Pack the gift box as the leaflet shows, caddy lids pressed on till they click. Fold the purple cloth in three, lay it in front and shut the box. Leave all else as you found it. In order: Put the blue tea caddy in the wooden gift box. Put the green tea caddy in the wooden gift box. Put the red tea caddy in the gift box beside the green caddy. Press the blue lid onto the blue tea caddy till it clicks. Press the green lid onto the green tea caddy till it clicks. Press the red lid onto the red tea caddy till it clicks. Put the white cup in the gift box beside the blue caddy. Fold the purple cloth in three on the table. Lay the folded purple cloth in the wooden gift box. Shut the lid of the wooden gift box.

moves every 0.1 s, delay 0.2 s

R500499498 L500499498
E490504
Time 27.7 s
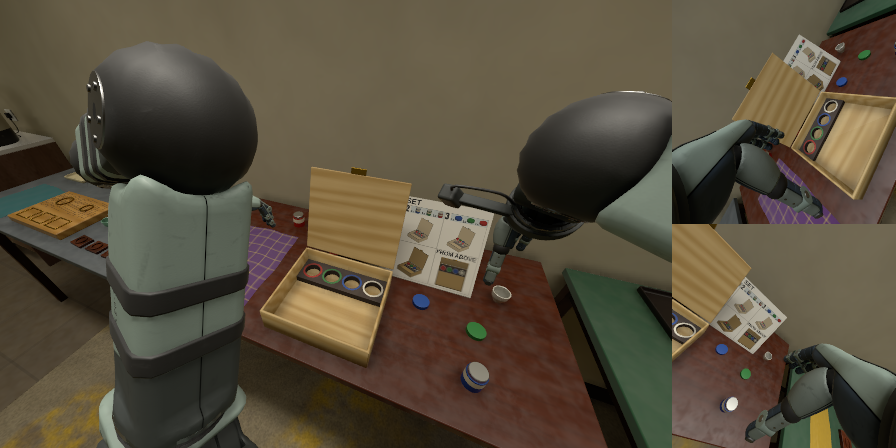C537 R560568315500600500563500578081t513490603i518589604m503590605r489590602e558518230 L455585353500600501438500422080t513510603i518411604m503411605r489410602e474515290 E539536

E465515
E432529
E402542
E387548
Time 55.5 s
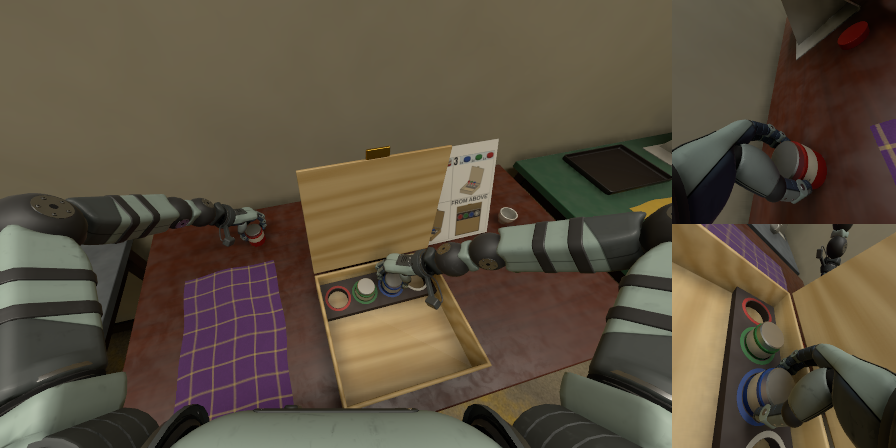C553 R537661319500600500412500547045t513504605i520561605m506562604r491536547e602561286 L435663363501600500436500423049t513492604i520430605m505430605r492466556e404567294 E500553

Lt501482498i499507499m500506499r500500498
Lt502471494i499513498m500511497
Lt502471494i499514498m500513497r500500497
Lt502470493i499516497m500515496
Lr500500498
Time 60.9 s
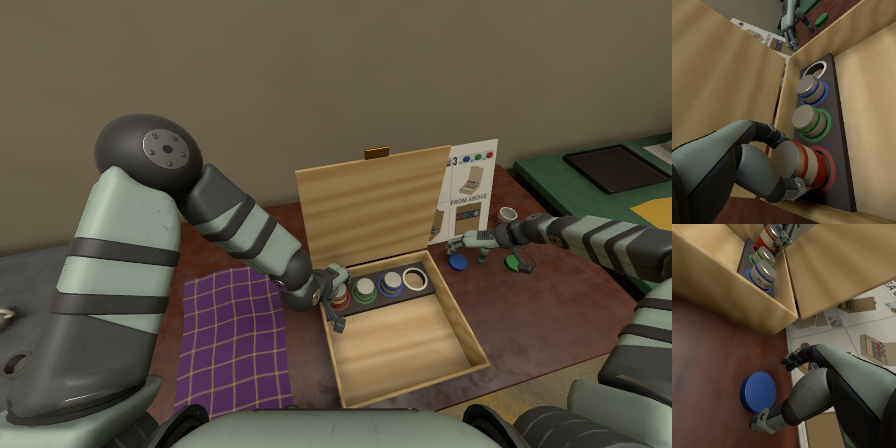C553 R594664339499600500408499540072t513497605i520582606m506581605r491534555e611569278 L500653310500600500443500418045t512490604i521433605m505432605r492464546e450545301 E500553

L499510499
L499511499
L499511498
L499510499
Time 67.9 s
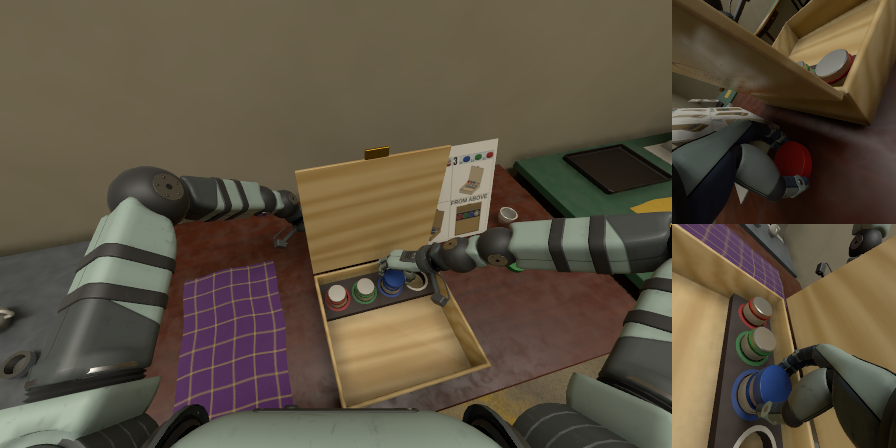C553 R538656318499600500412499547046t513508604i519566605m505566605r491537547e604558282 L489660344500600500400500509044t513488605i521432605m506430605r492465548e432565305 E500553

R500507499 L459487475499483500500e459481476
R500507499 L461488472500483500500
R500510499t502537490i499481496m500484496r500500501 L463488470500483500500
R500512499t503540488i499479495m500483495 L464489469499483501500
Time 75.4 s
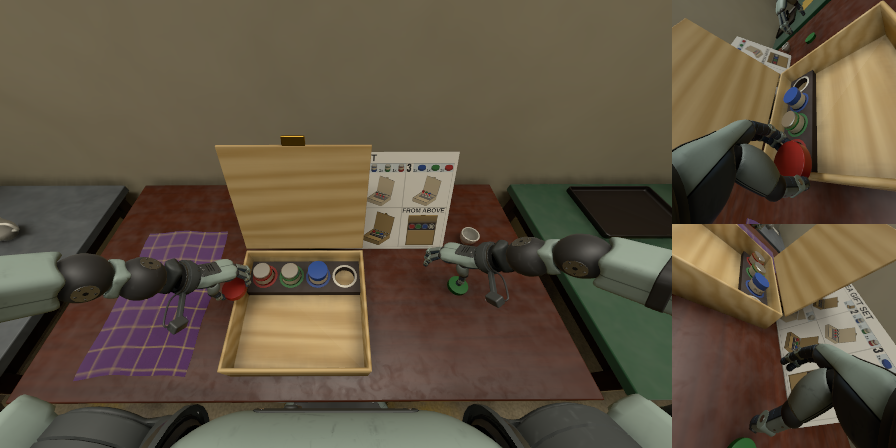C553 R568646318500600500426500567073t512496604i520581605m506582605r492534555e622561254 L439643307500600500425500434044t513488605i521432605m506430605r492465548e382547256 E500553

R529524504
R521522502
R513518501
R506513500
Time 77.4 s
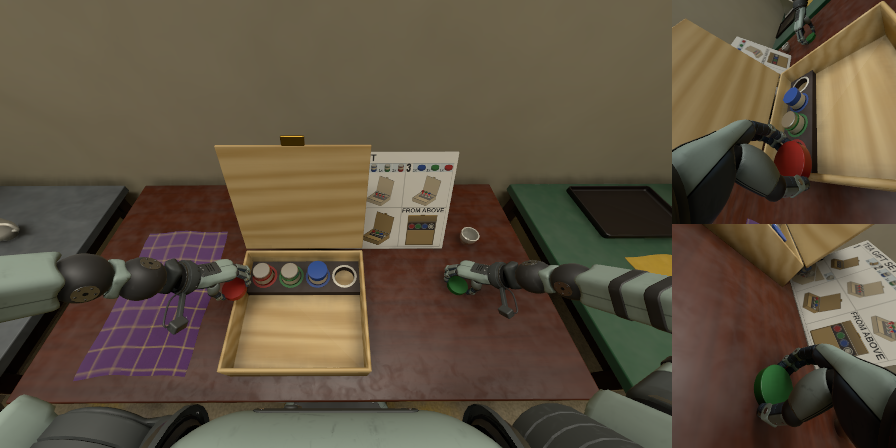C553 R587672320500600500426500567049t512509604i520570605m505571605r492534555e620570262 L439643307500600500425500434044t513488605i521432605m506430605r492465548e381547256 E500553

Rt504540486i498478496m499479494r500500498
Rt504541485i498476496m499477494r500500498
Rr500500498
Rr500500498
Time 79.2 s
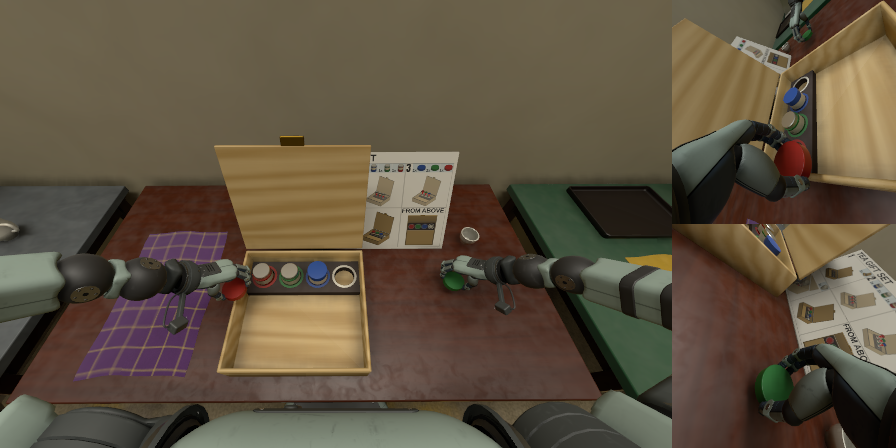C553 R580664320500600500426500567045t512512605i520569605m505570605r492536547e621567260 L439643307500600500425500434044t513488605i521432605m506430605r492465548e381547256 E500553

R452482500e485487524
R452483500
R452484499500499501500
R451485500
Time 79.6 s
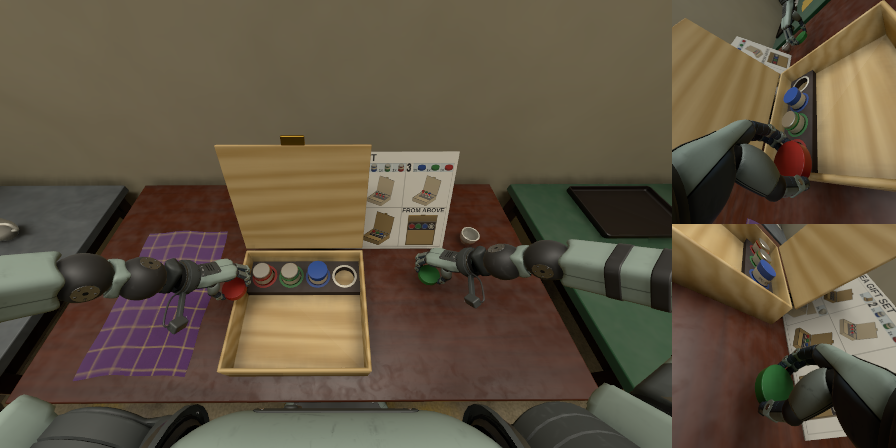C553 R560655321500600500426500567045t512512605i520569605m505570605r492536547e616561267 L439642307500600500425500434044t513488605i521432605m506430605r492465548e382547256 E500553

R451487501
R451489501
R451491501e463491531
R450492500e460494529
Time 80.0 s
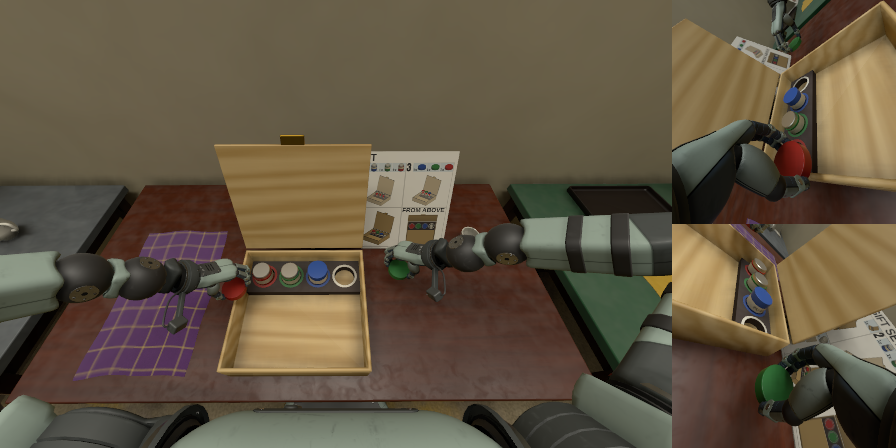C553 R538649322500600500426500567045t512512605i520569605m505570605r492536547e605554281 L439642307500600500425500434044t513488605i521432605m506430605r492465548e382546256 E500553

R449494501
R450497501 Lt504459484i497523495r500499499
R450498502
R451500502
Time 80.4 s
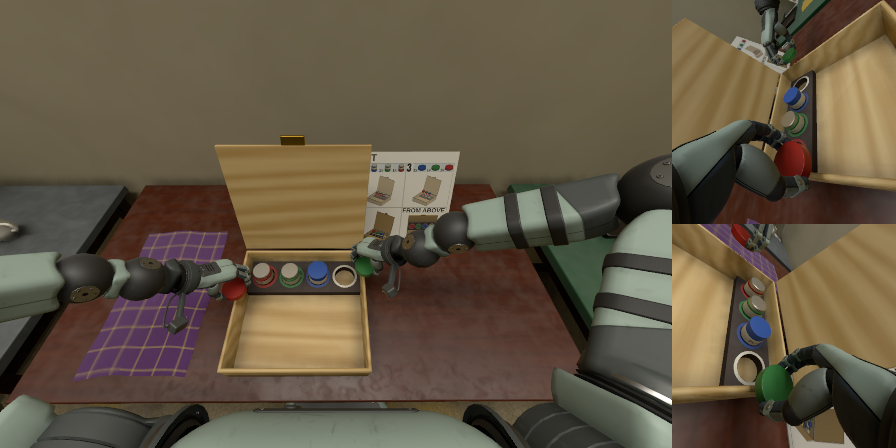C553 R516646322500600500426500567045t512512605i520569605m505570605r492536547e587550294 L439643307500600500425500434044t513488605i521432605m506430605r492465548e382547256 E500553

R451501502
R451502502e453508511
R451503502e455511508
R454504502
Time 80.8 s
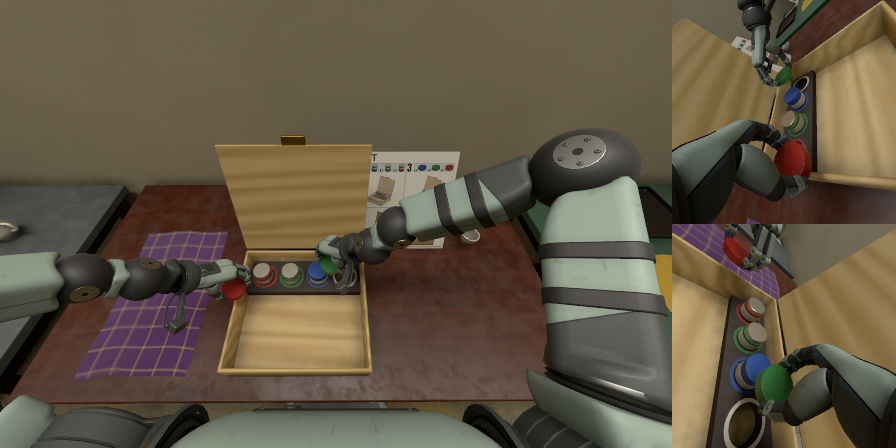C553 R497646324500600500426500567045t512512605i520569605m505570605r492536547e565550302 L439643307500600500425500434044t513488605i520432605m506430605r492464547e382546255 E500553

R460506502
R468508501
R479509500
R490509500
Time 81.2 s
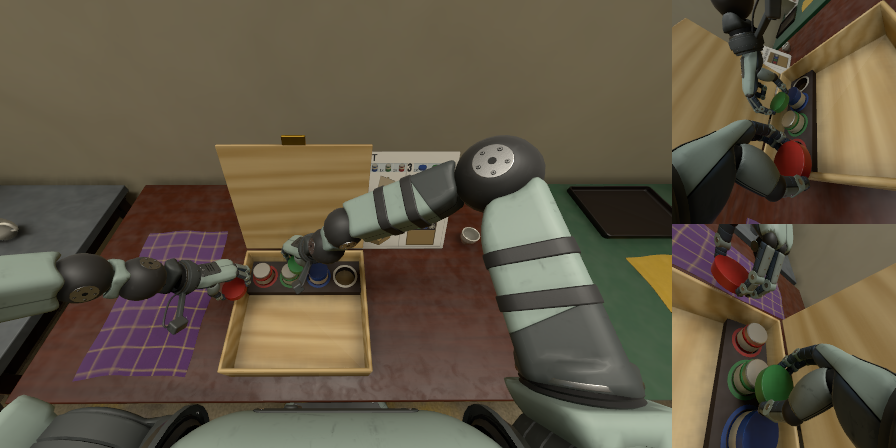C553 R474648325500600500426500567045t512512605i520569605m505570605r492536547e546554304 L439643306500600500425500434044t513488605i520432605m506430605r492464547e382546255 E500553

R497505500
hold
hold
hold
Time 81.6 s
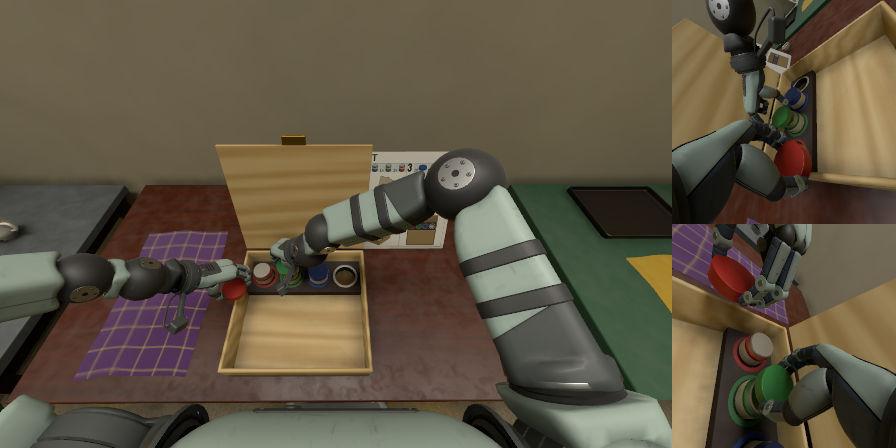C553 R467652326500600500426500567045t512512605i520569605m505570605r492536547e540558304 L439642306500600500425500434044t513488605i520432605m506430605r492464547e382546256 E500553

hold
hold
R503499500
hold
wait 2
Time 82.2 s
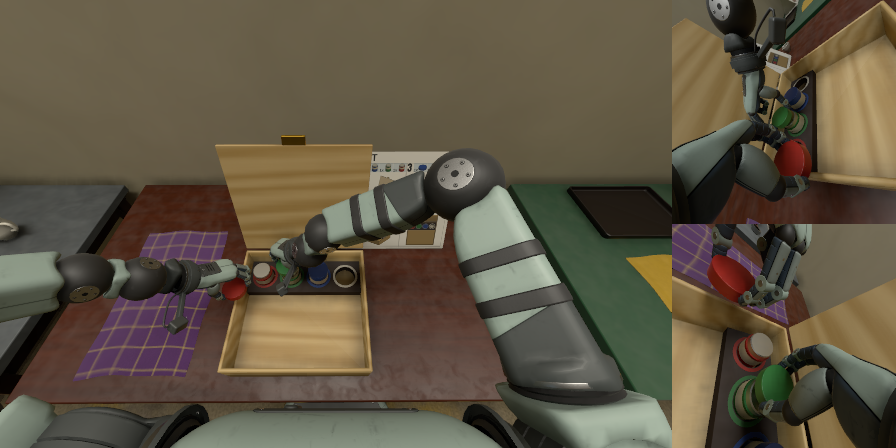C553 R467652326500600501426500567045t512512605i520569605m505570605r492536547e540558304 L439642307500600500425500434044t513488605i520432605m506430605r492464547e382546256 E500553

R503502497
R505503496
R504503497
R502503498
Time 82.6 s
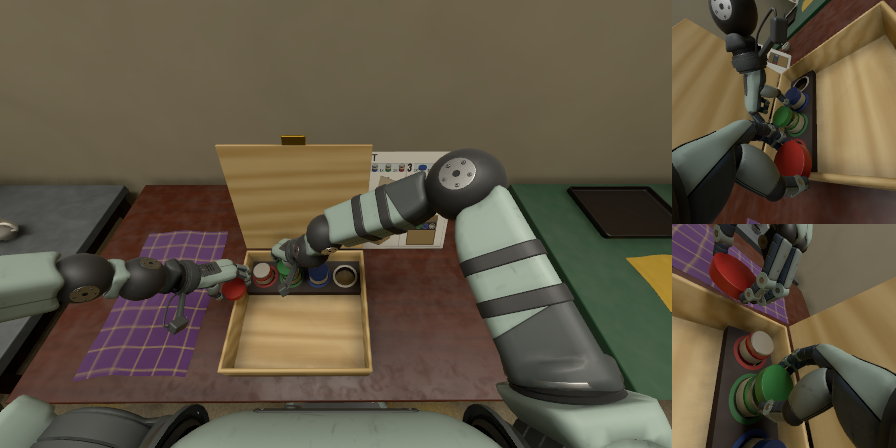C553 R469653326500600501426500567045t512512605i520569605m505570605r492536547e540558304 L439643307500600500425500434044t513488605i520432605m506430605r492464547e382546256 E500553

R501505499
R501506499
R501507499
R501508499
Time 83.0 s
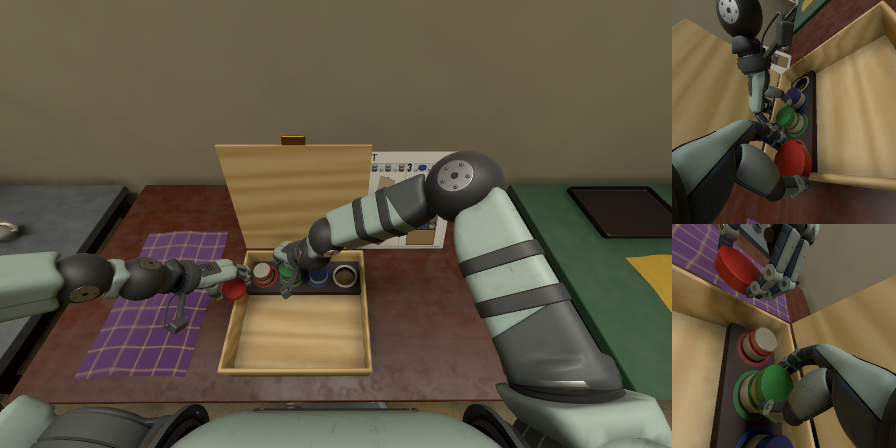C553 R469655325500600501426500567045t512512605i520569605m505570605r492536547e541559305 L439642307500600500425500434044t513488605i520432605m506430605r492464547e382546256 E500553

R501508499
R501507499
R501507499
R502510499
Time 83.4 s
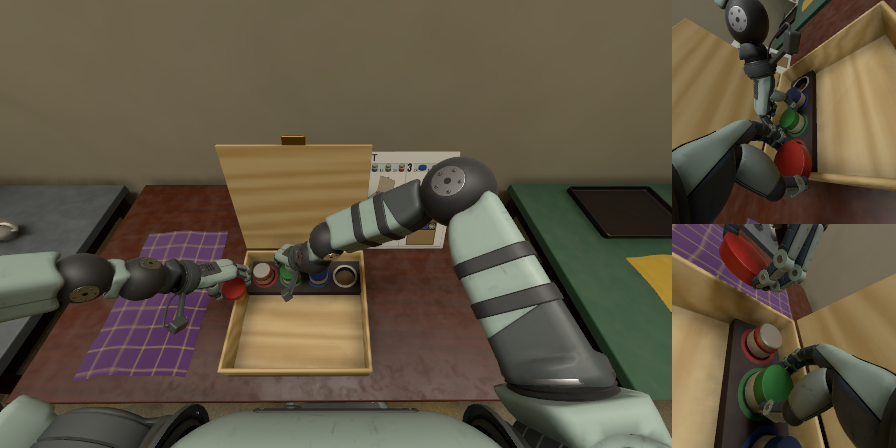C553 R469658325500600501426499567045t512512605i520568605m505570605r492536547e540562305 L439642307500600500425500434044t513488605i520432605m506430605r492464547e382546256 E500553

R502513499499500499500
R502514499
hold
hold
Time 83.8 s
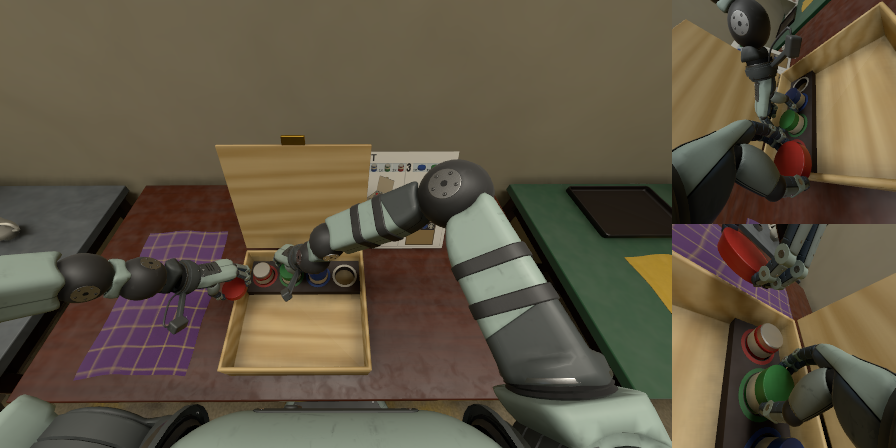C553 R468659326499600501426499567044t512511604i520568605m505569604r492536547e539563306 L439642307500600500425500434044t513488605i520432605m506430605r492464547e382547257 E500553

hold
R503506498t502524496i499490499m500490499
R503501498t500501500i500500501m500500501
R503500498t500499500i500501500
Rm500500499
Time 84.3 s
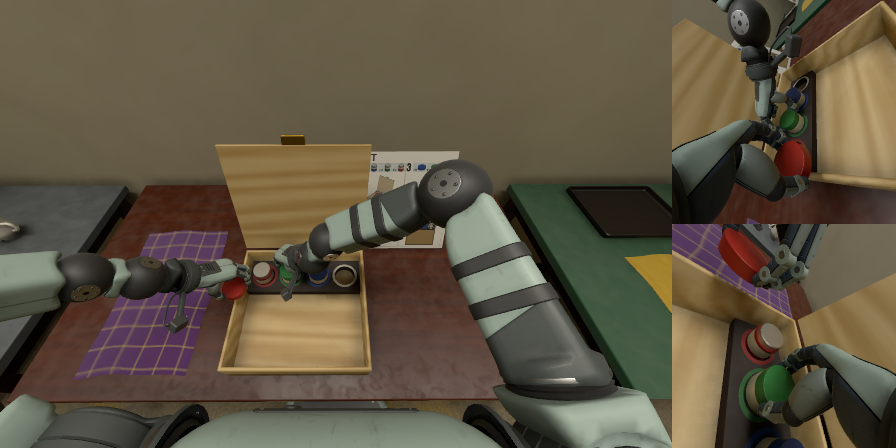C553 R468659326499600501426499567046t512510605i520568605m505569604r492536547e539563306 L439643307500600500425500434044t513488605i520432605m506430605r492464547e382547257 E500553

Rt499500500m500500499
R503498498i500501500m500501500 L502499500
R508486499t500496499i500504500m500504500e510494501 L506501511
R516474501t501491499i499509500m500509500r500499504e519484500 L511504523
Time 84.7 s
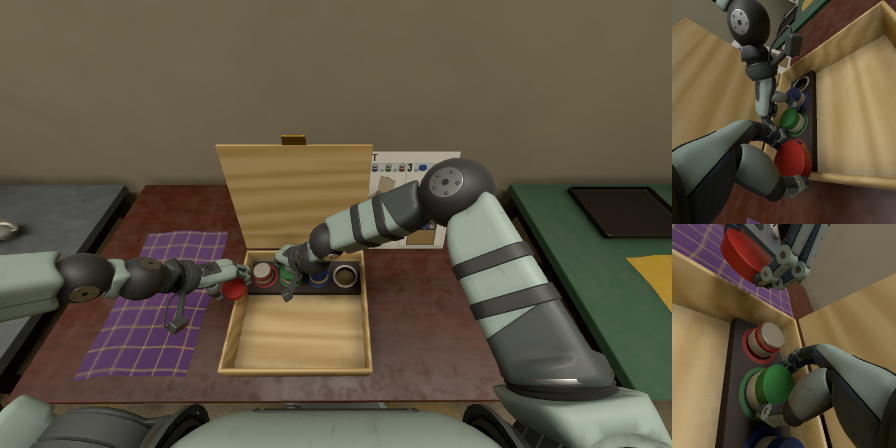C553 R469659325500600500426500567049t512508604i520569605m505570604r492536547e540562305 L439642306500600500425500434044t513488605i520432605m506430605r492464547e382546255 E500553

R530474503500501501500t501490499i499510500m500511500r500498505e530478498 L515508530
R543480502501501501500t501491500i500510500m500511501r500498505e539480497 L516510533
R550486500t500496501i500505500m500506501r500499504e545485495 L514511529
R552491499500501500500i500501500m500501500r500500503 L511513521
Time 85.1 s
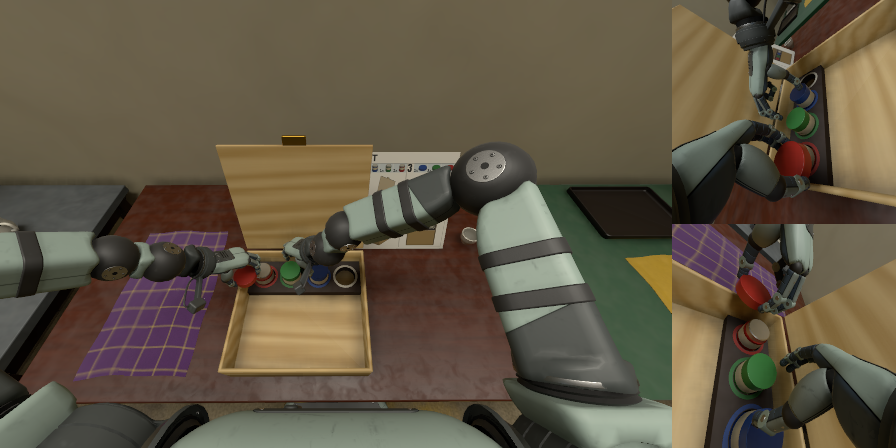C553 R479650326500600500426500568069t512499604i520579605m505581605r492534551e548556305 L444645317500600500425500434044t513488605i520432605m506430605r492464547e387547266 E500553

R552494497500501500500 L507513511
R551494497500501500500t500501500i500499500m500498500r500500501 L504510505
R552495497500501500500m500498500r500500501 L501505501
R553496498500501500500 L500501500501499500500
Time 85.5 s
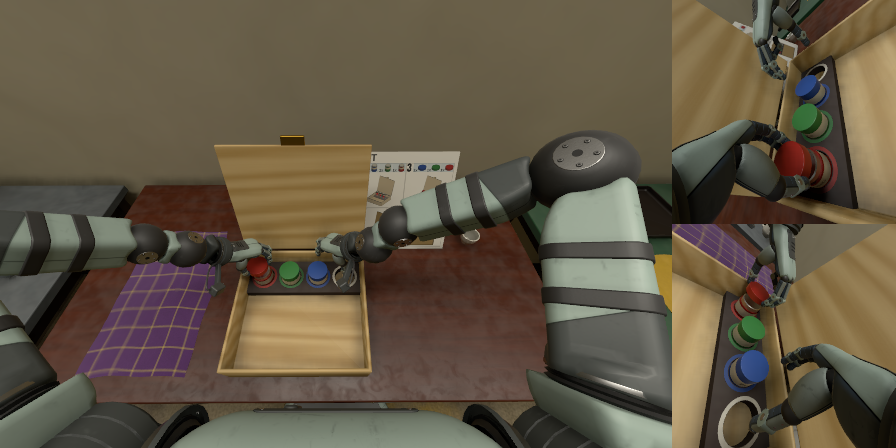C553 R498646326499600501427499568074t512496605i520582605m505584605r492534555e568550301 L448650325500600500425500434044t513488605i520432605m506430605r492464547e393550277 E500553

R553496501500501500500e549503476
R552497504500502500500
R552499507 Lt503459484m500523494
R551500510500501500500
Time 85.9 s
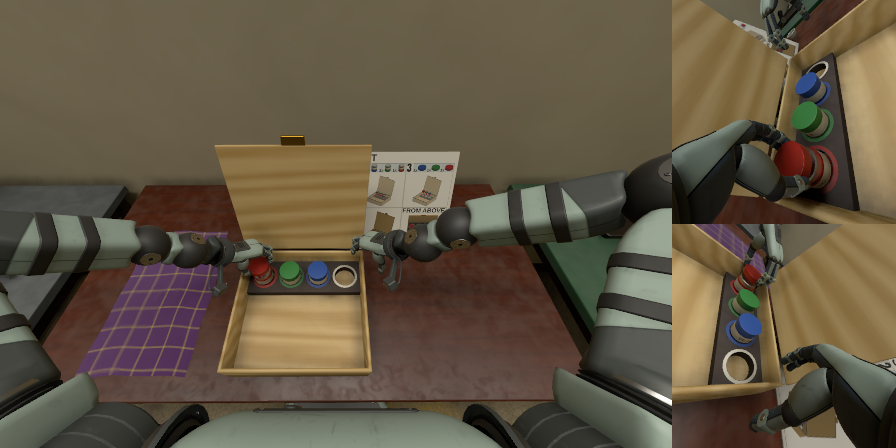C553 R523645326499600501428499570072t512497604i520582605m505582605r492534555e590549292 L448652326500600500425501434044t513488605i520432605m506430605r492464547e393551279 E500553

R550500512500502500500
R551501513500502499500
R551501514500502499500
R550501513500502500500e518510480
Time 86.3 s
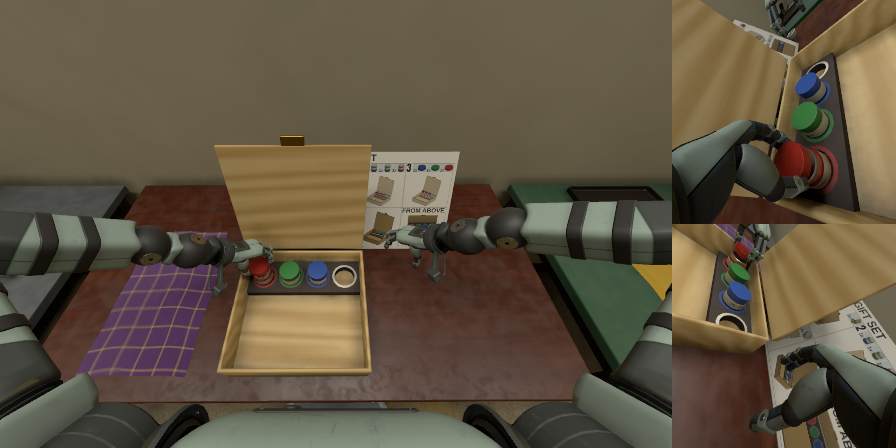C553 R545645330499600501430498572072t512497604i520582605m505582605r492534555e605552279 L448652326500600500425500434044t511487604i521432605m507430606r492464547e393551279 E500553

R550501513500502500500e516510482
R550501513500502499500
R549501514500502499500
R548502515500503500500
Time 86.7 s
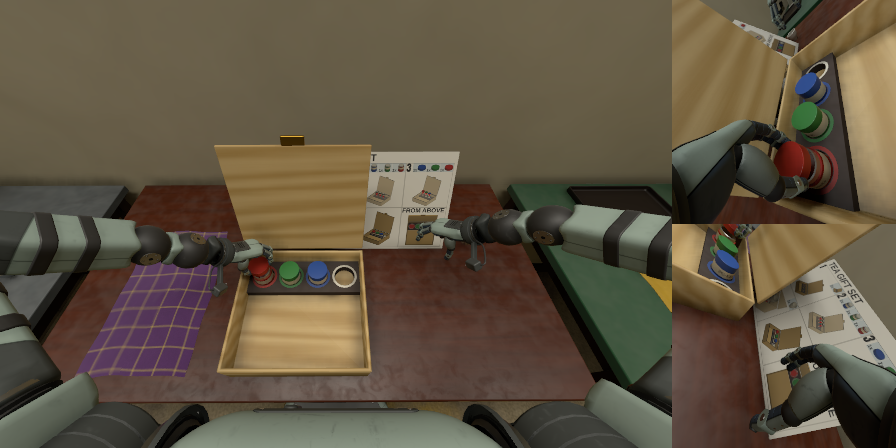C553 R568646337499600501432498574072t512497604i520582605m505582605r492534555e613556270 L448652326500600500425500434044t511487604i521432605m507429606r492464547e393552279 E500553

R547504519
R545506522500502499500
R541508527500502499500 Lt506459484
R537510529500502499500
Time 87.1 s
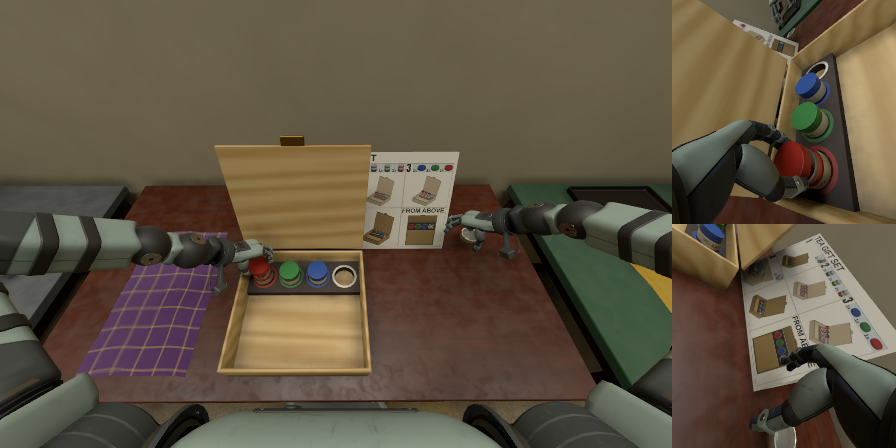C553 R589647344499600501435499576072t512497604i520582605m505582605r492534555e615558268 L448652326500600500425500434044t511487604i521432605m507429606r492464547e393552279 E500553

R530512527
R522513523500502499500
R514513514 L500499498
R506511506
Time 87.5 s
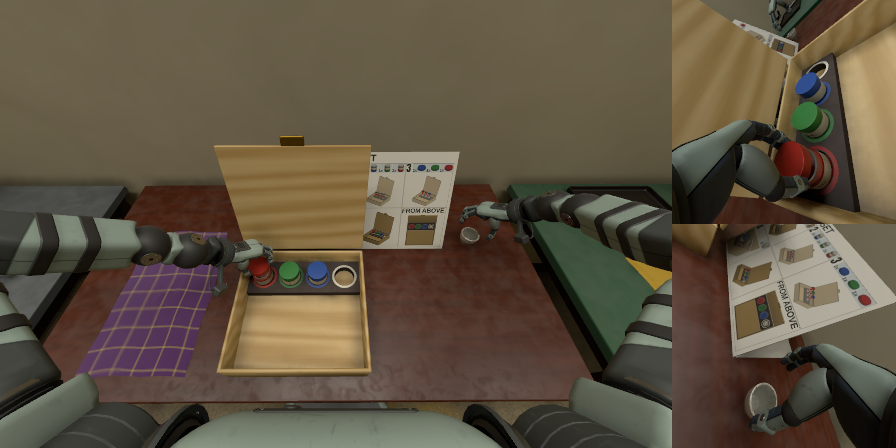C553 R604653356500600500436500577072t512497604i520582605m505582605r492534555e610565278 L448652326500600500425500434044t512488605i521432605m507430606r492464547e393552279 E500553

R502506502501500500500
hold
hold
hold
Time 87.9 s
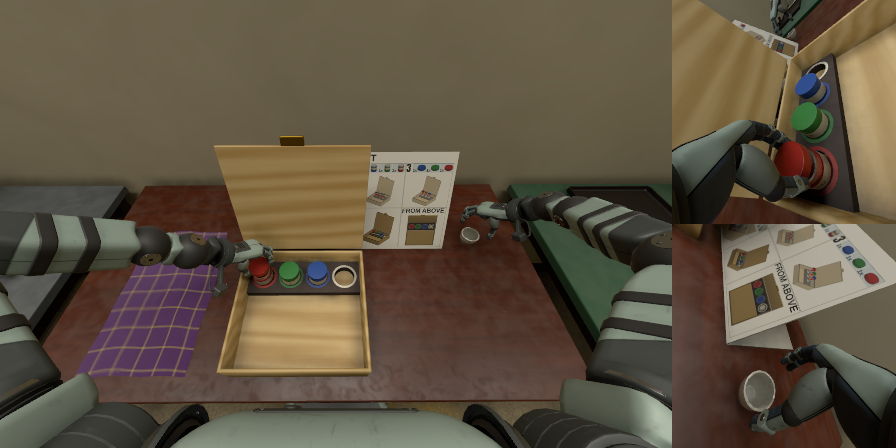C553 R607657359500600500437500578072t512497604i520582605m505582605r492534555e607572282 L448652326500600500425500434044t512488605i521432605m507430606r492464547e393551279 E500553

Lt506459483m498524493
hold
R498499498 L498499499
hold
hold
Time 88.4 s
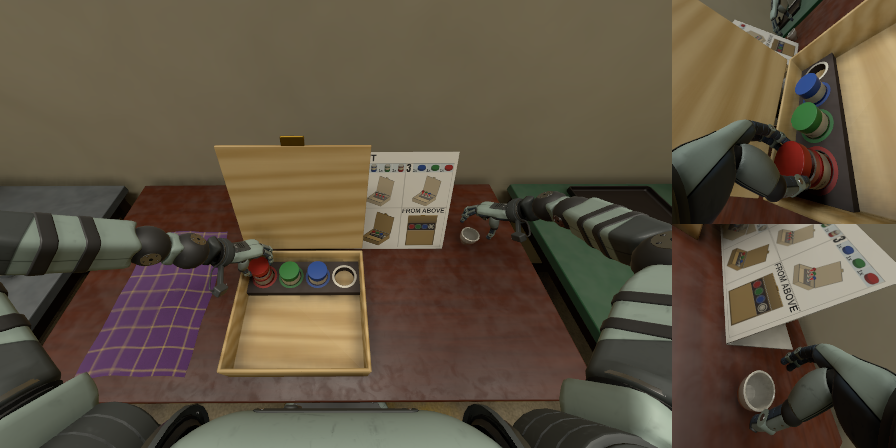C553 R607657359500600500437500578072t512497604i520582605m505582605r492534555e607572282 L448652326500600500425500434044t514488604i520432605m505430606r492464547e393551279 E500553

hold
R499499499 L500502497
L501505496
L501506497
L500507499
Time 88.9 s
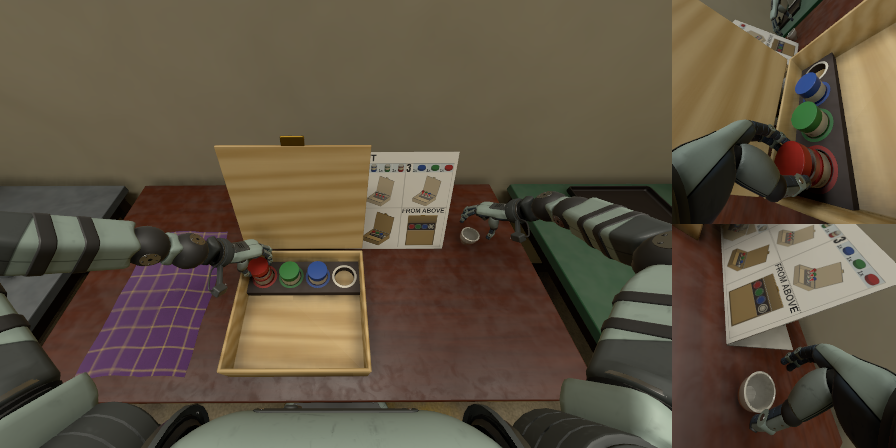C553 R607657359500600500437500578072t512497604i520582605m505582605r492534555e607572282 L447652326500600500425500434044t515488604i520432605m505430606r492464547e392552279 E500553

L499507499t502459484
L499507499
L499509498
L499509499
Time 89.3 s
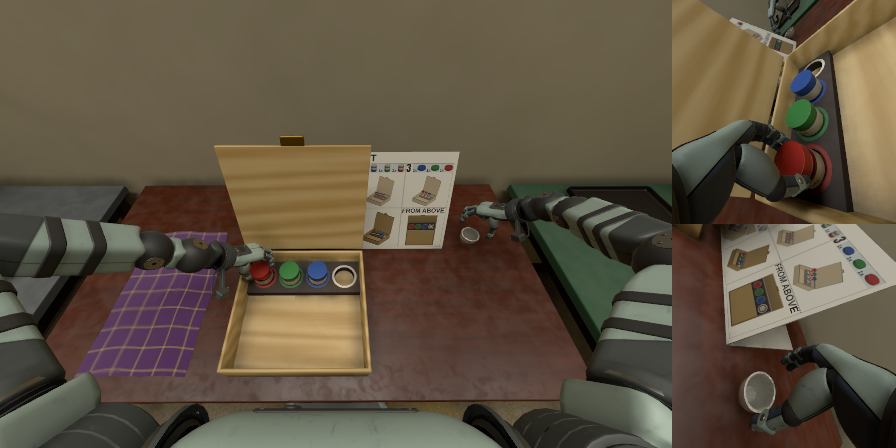C553 R606657359500600500437500578072t512497604i520582605m505582605r492534555e607572282 L448655325500600501425501434044t515488604i520432605m505430606r492464547e393554280 E500553

L499507499
L498509498
L498512499
L498514499
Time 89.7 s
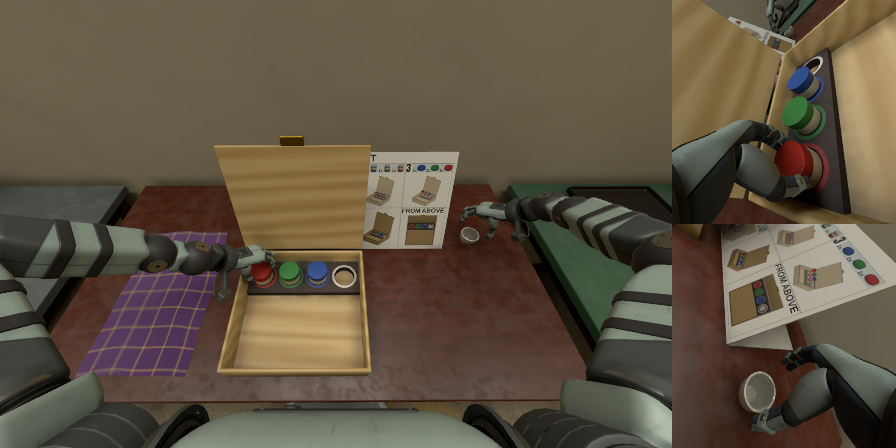C553 R606657360500600500437500578072t512497604i520582605m505582605r492534555e607572283 L448658326501600501425501434044t515488604i520432605m505431605r492464547e393556282 E500553

L497513498
R499499501
hold
hold
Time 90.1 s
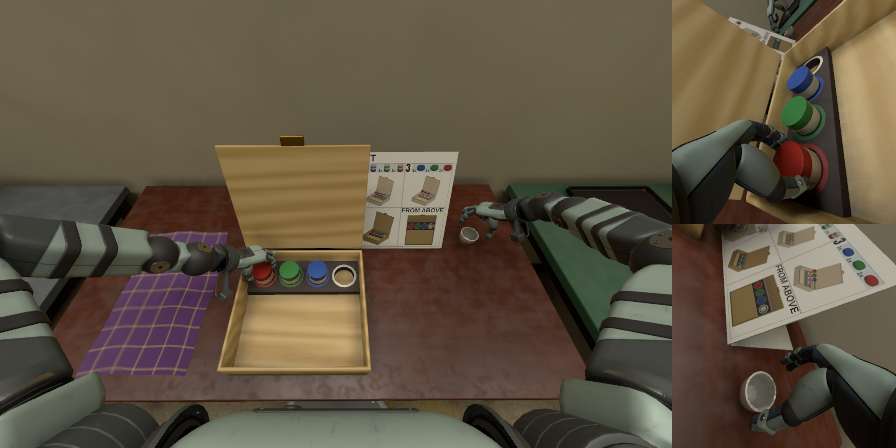C553 R606657360500600500437500578072t512497604i520582605m505582605r492534555e607572284 L448659327501600502425502434044t514489604i520433605m505432604r492464547e393557284 E500553

R498510500t500504500i500496500m500496500 L496505498t501477496i499511499m500511498
R498521500t500505500i500494500m500495500 L496500498t499500500i500500501m500501500
R499522500t500505500m500495500 L497500498t500501500i499500500m500501500
R499516499t500505500i500494500m500495500 Li500500499m500499500
R499508498t500505500i500494500m500495500 Lt499500500
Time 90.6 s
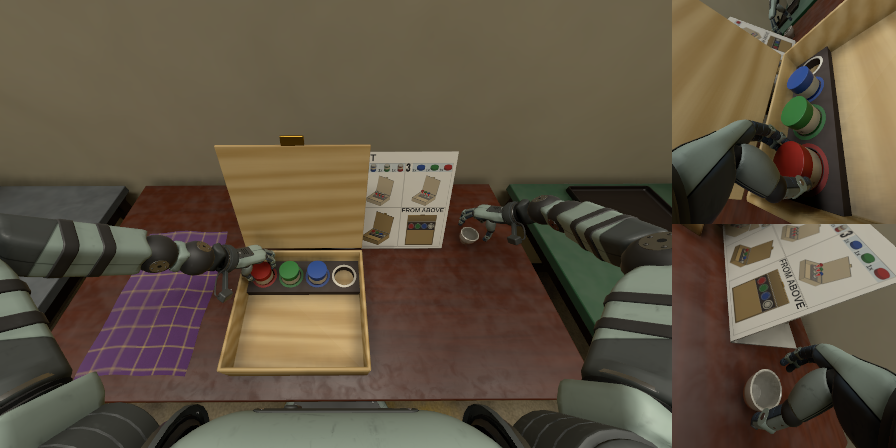C553 R606661360500600500437500578066t513500605i520578605m505579605r492534555e606575284 L448658326501600501425501434046t515490604i520432605m505431605r492464547e393556282 E500553

Rt500505500i500494500m500495500 L498497497t499500500i500499500
Rt500505500i500495500m500495500 L502485494500501500500t499504499i499496500m500496500
Rt500504500i500495500m500495500 L507474490500503500500t499508499i499492500m500492500r500501504
Rt501500500i500495500m500495500 L510474486500508500500t499509500i500490500m501488500
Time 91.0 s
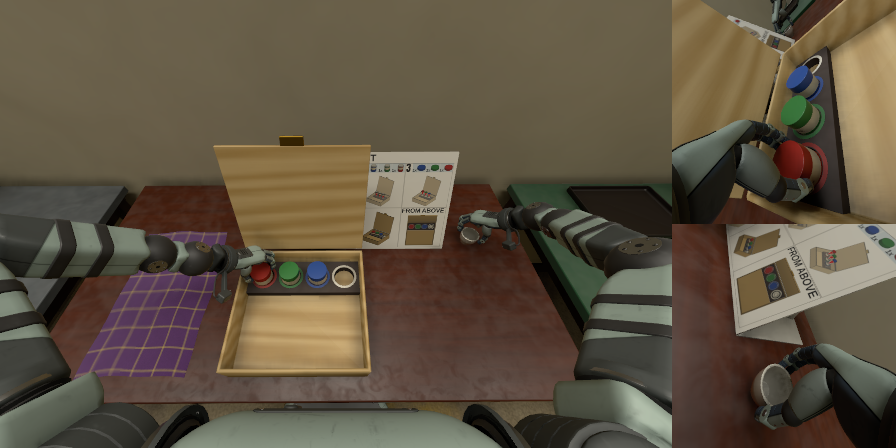C553 R606666359500600500437500578053t513506605i520571605m505573605r492534555e606579284 L448658325500600501425500434049t514492604i520430605m505429605r492464547e393555281 E500553

R500499498t500499500i500501500m500495500 L512480484500514500500t499509500i500490500m501489500r500501504e500489493
Rt500505500i500499500m500499500 L514485482500517500500r500501504
Rt500513499i500496499m500498499r500500498 L516487479500517500500t499502500i500498500m500499500r500501504
Rt501520498i499492499m500495499 L518488476500517500500i500501500r500501503
